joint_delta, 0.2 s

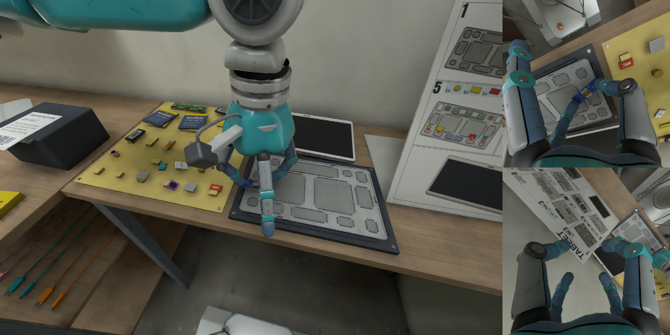R joints 117 52 -85 98 110 -102 -23, 442 -182 382, 10 -26 -96, 1 97 -26, 60, tips 0 -37 123, 36 0 123, 0 36 123, -36 0 123. L joints 63 27 -74 108 65 -91 22, 344 53 41, 0 0 -100, -35 94 0, 36, tips 0 25 123, 87 0 115, 0 -25 122, -87 0 115. Torso joints 430. Base. Head 13 46. Camera 156 18 259, 68 16 -72, 22 -97 0

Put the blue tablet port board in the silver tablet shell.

R500500500500500500500499t500500500i500500500m500500500r500500500 L523437484464502501448485t500498499i500500500m500503499r500500500 B500500500 E499499
